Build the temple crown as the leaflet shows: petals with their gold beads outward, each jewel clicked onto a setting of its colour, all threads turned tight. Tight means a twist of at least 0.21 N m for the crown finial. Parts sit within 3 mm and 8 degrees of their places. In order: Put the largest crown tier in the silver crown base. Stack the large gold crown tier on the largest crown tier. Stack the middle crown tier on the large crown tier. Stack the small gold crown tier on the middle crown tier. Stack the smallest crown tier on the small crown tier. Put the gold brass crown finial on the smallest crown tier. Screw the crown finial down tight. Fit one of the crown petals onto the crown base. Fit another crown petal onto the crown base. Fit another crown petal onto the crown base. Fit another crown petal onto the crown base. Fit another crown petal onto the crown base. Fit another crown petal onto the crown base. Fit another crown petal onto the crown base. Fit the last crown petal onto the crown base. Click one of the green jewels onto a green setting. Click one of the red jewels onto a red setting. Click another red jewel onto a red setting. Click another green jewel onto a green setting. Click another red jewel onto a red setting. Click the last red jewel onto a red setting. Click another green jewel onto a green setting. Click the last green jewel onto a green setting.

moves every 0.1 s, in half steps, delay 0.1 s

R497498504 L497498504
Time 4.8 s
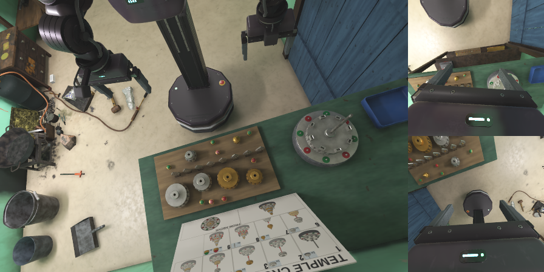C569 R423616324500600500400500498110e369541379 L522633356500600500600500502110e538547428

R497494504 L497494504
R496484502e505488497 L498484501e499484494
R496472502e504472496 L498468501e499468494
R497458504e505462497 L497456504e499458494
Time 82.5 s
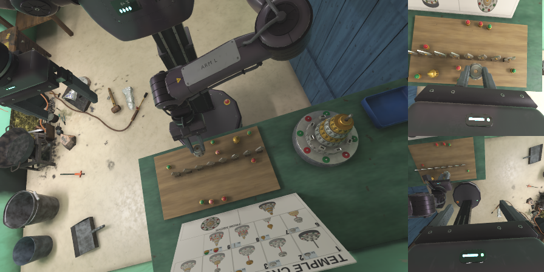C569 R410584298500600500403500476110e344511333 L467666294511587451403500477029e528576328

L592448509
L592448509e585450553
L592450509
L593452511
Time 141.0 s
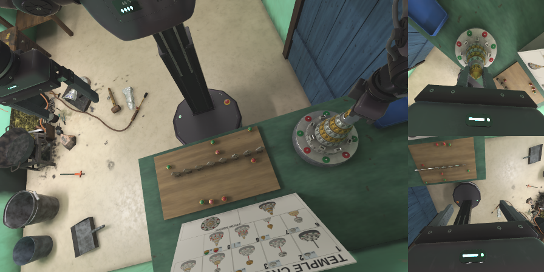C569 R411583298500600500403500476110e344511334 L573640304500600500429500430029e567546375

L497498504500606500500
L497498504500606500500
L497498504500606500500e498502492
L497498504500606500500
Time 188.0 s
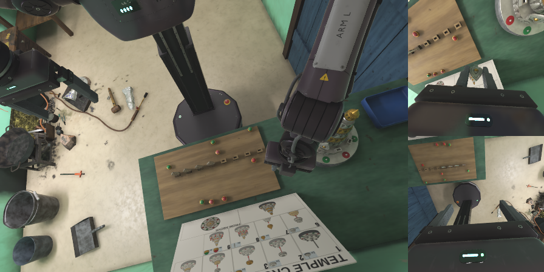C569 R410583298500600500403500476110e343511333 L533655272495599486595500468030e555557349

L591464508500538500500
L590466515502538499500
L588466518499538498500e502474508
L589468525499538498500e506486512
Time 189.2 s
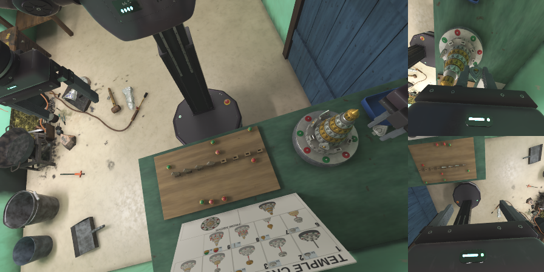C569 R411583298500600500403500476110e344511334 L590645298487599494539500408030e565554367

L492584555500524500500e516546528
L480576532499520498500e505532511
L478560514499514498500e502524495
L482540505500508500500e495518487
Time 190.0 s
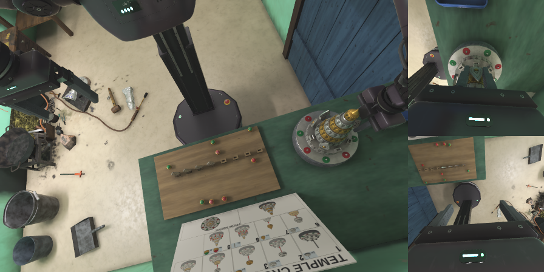C569 R411583298500600500403500476110e344511334 L587667308487599497521500402030e567562370

hold
hold
hold
L496496500
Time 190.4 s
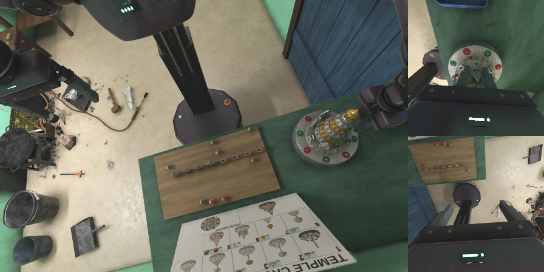C569 R411583298500600500403500476110e344511334 L587667308487599497521500402030e567562370

L494496501
hold
hold
hold
hold
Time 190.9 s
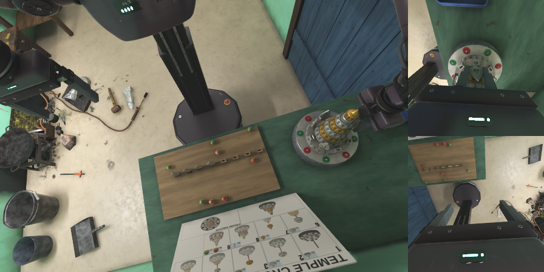C569 R411583298500600500403500476110e344511334 L587667308487599497521500402030e567562370

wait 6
L497498504496500500500
L498500501490500498500
L498500501483498497500
L496502502480498497500
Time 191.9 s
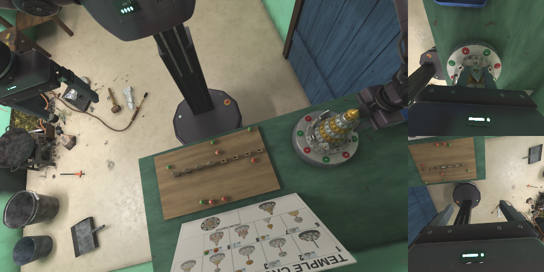C569 R411583298500600500403500476110e344511334 L587667307488599490521493403030e569563376

L499504503485498496500
L498506501492500497500
L497510499
L496512500
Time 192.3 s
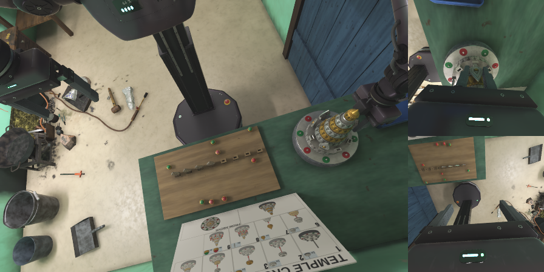C569 R411583299500600500403500476110e344511333 L587669307489598483522485403030e570563381

L496514502
L497512504
hold
hold
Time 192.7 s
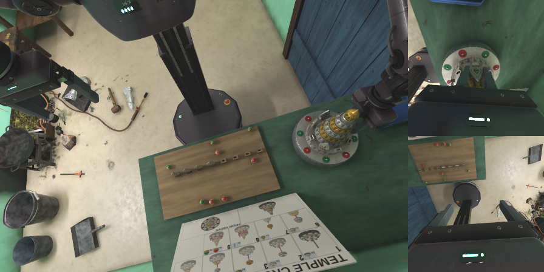C569 R411583298500600500403500476110e344511333 L587672307489598483521485403030e570564380

hold
hold
L497502504500500500510
L497502504500500500506
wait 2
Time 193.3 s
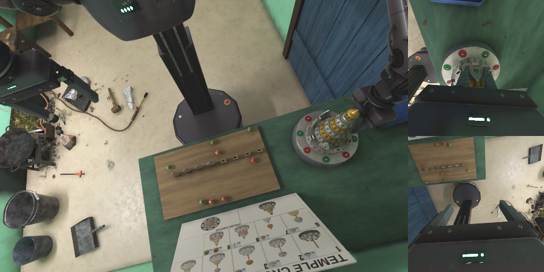C569 R411583298500600500403500476110e344511333 L587672308489598483521485403040e570565380

L503484501
L509464504
L515450512500496500500
L518444527500492500500
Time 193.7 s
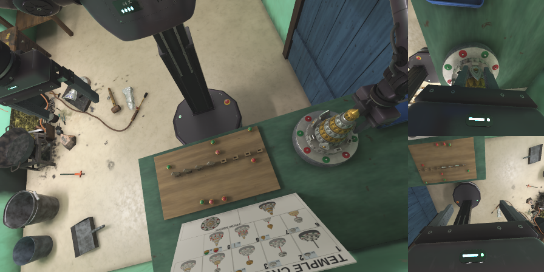C569 R411583298500600500403500476110e344511334 L589668308489598483522485404036e570563383

L506444544501486502500
L482446558503482501500
L451452558503478501500
L421460547503476501500
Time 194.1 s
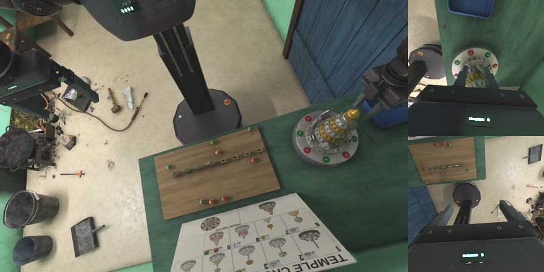C569 R411583298500600500403500476110e344511334 L588656318491598482533486407036e571562399

L400472528503472501500
L390484513503470501500
L388492501504468503500
L391496492504466503500
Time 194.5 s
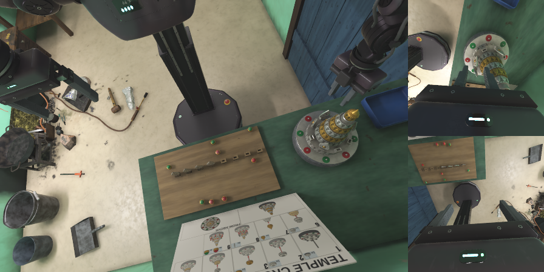C569 R410583298500600500403500476110e344511333 L566651323494598482553488416036e570563406

L393498487504464503500
Re502498499 L395500484502462504500e505484439
L398504480502462504500
L403504477502462504500
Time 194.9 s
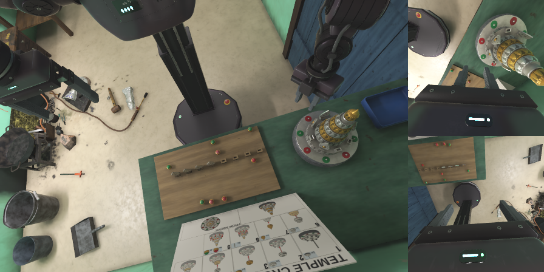C569 R411583298500600500403500476110e344511333 L544651320498599483574491433036e571560394

L404508475502462504500
L407508471502462504500
L408510468502462504500
L409512466502462504500e464498388
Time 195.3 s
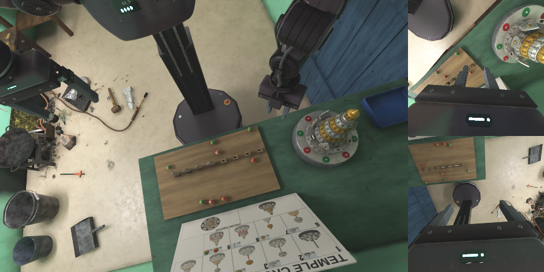C569 R411583298500600500403500476110e344511333 L523653313500599485590493457036e568559373

L405516463500462504500e454498391
L403518459500462504500
L404522457500462504500
L406524451500464504500
